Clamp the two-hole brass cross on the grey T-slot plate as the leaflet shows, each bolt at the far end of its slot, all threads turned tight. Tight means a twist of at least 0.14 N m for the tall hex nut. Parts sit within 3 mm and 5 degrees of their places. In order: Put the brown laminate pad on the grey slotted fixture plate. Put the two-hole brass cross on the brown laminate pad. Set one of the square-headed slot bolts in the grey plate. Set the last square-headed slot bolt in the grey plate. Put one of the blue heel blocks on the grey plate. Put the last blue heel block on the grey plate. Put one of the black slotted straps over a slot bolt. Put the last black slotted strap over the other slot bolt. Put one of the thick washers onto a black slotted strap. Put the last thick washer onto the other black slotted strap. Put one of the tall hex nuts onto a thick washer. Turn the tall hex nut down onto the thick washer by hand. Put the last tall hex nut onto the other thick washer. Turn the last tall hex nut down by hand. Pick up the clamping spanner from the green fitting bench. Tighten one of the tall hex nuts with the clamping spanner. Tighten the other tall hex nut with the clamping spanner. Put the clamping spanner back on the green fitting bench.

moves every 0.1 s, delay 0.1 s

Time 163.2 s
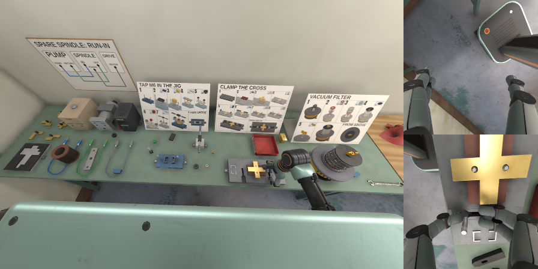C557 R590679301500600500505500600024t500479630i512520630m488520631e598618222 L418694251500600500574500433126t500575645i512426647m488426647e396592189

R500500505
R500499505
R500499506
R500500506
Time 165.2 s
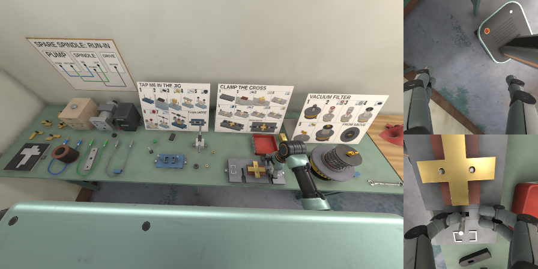C557 R590679310500600500505500600026t500477630i512520630m488520631e594622231 L418694251500600500574500433126t500575645i512426647m488426647e396592189

hold
Rt500503499
Rt500503499
R500498499
R500495497t500504499
R500490495
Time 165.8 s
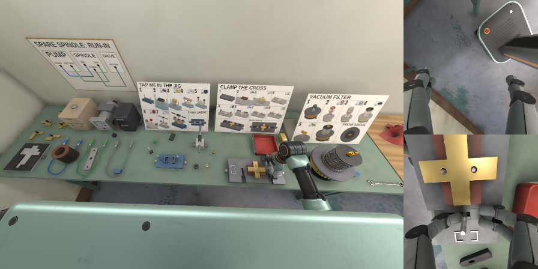C557 R590679309500600500505500600024t500479629i512520630m488520631e594622231 L418694251500600500574500433126t500575645i512426647m488426647e396592189

R500481496
R499474498500499500500t500500499
R496473499500495500500t500498500
R491477499500488501500t500498501
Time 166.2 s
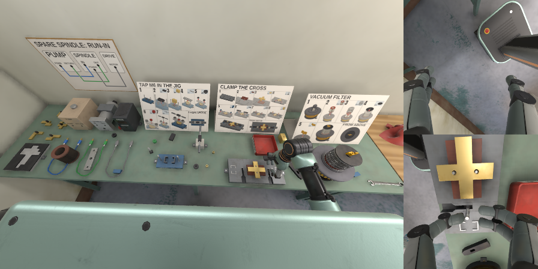C557 R590670308500600500503500600022t500481628i512520630m488520631e598619230 L418694251500600500574500433126t500575645i512426647m488426647e396592189

R484479500500479501500t500498501
R479481500500474500500
R480484500500475500500
R483487500500478500500
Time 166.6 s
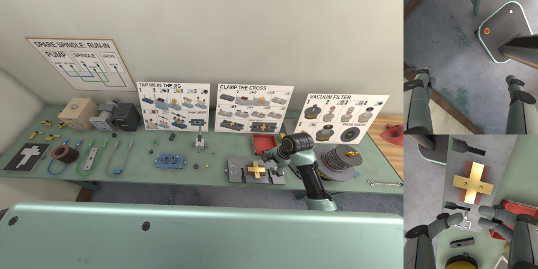C557 R583661308500600501471499596024t500479629i512520630m488520631e595621231 L418694251500600500574500433126t500575645i512426647m488426647e396592189

R489492500501485500500
R494495500501492500500
R497497499501496500500
hold
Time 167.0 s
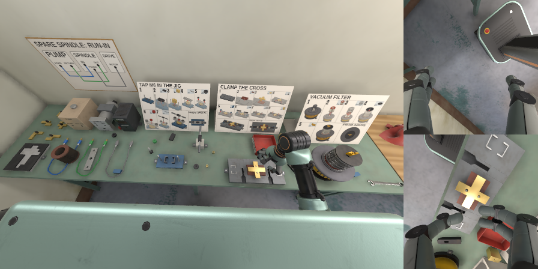C557 R578658308500600502453498588024t500479629i512520630m488520631e590624233 L418694251500600500574500433126t500575645i512426647m488426647e396592189

hold
hold
B500502500
R501500500 B500508500
B500516500
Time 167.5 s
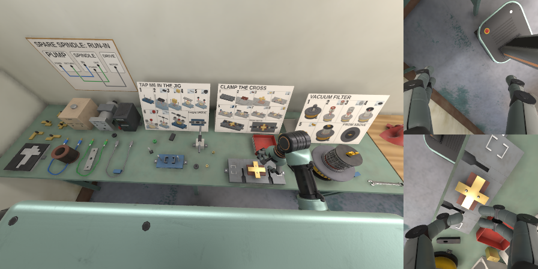C557 R578658308500600502452498588024t500479629i512520630m488520631e589624232 L417694251500600500574500433126t500575645i512426647m488426647e396592189

B500524500
B500532500
B500538500
B500545500
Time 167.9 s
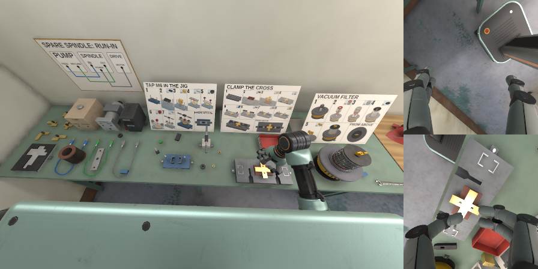C557 R578658308499600502452498588024t500479629i512520630m488520631e591624232 L417694251500600500574500433126t500575645i512426647m488426647e397592189

B500551501
B500556501
B499560500
B499565500
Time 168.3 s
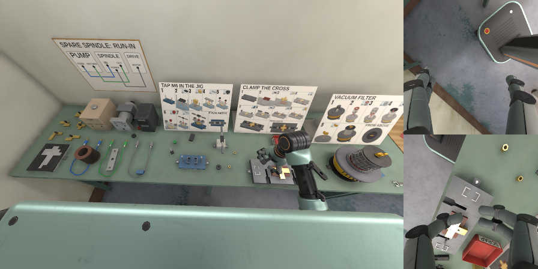C557 R578658308499600502452498588024t500479629i512520630m488520631e592624232 L417694251500600500574500433126t500575645i512426647m488426647e399592188

B500568500
B500568500
B500571500
B500570501
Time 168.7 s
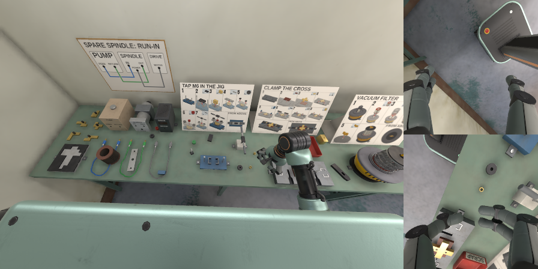C557 R578658308500600502452498588024t500479629i512520630m488520631e594624232 L418694251500600500574500433126t500575645i512426647m488426647e400592188

B500570501
B500566500
B500564500
B500560500
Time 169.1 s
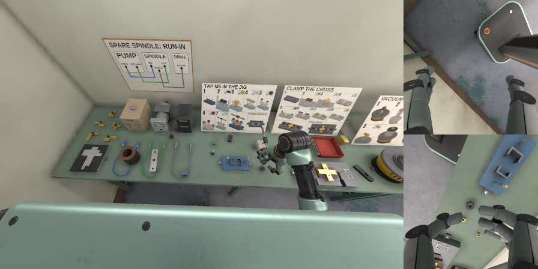C557 R579658308500600502452498588024t500479629i512520630m488520631e594624232 L418694251500600500574500433126t500575645i512426647m488426647e400592188

B500556500
B500551500
B499545501
B499539501
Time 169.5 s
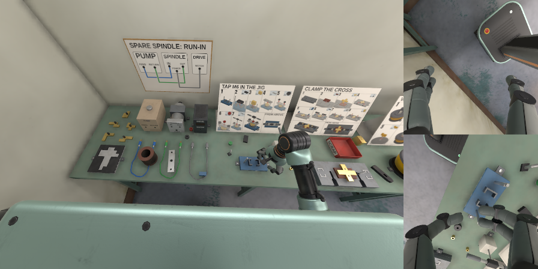C557 R579658308500600502452498588024t500479629i512520630m488520631e593624232 L418694251500600500574500433126t500575645i512426647m488426647e399592188

B500533500
B500524500
B500517500
B500509500
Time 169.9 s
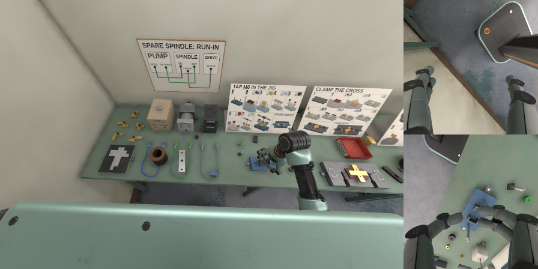C557 R579658308500600502452498588024t500479629i512520630m488520631e592624232 L418694251500600500574500433126t500575645i512426647m488426647e398592188

hold
hold
hold
hold
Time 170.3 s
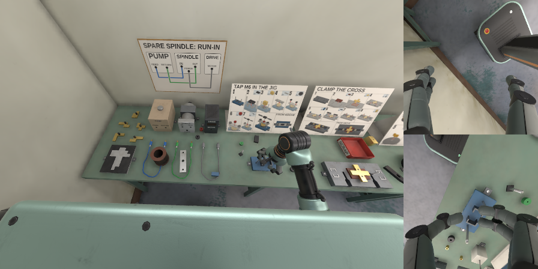C557 R578658308500600502452498588024t500479629i512520630m488520631e589624232 L418694251500600500574500433126t500575645i512426647m488426647e396592188

hold
R495501505i500499500
R491503512
R486506521t500501500
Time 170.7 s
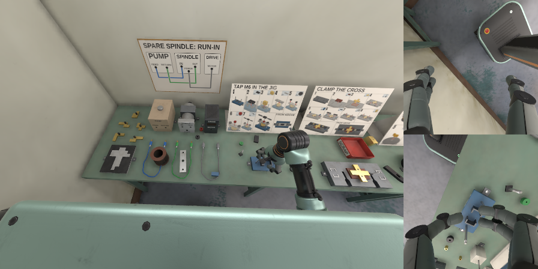C557 R577659310500600502452498588024t500479629i512520630m488520631e588624233 L418694251500600500574500433126t500575645i512426647m488426647e396592189

R481509528
R475511534
R473512537498500499500
R475511534
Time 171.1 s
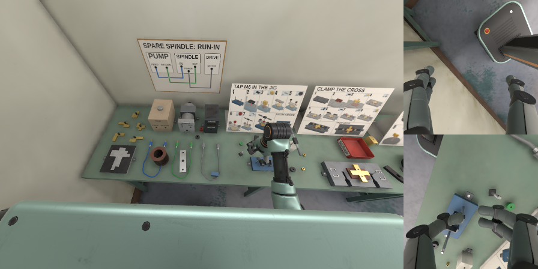C557 R568663323499600501452499588023t500480629i512519630m488520631e570628245 L418694251500600500574500433126t500575645i512426647m488426647e396592188

R480509528
R487508519
R492507510
R496507504
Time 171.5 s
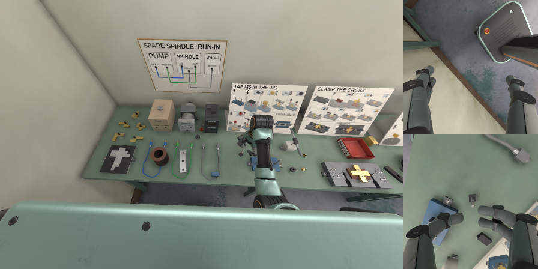C557 R561668334500600500452501588023t500480629i512519630m488520631e558627256 L418694251500600500574500433126t500575645i512426647m488426647e397592188

R500507501
R501504500
hold
hold
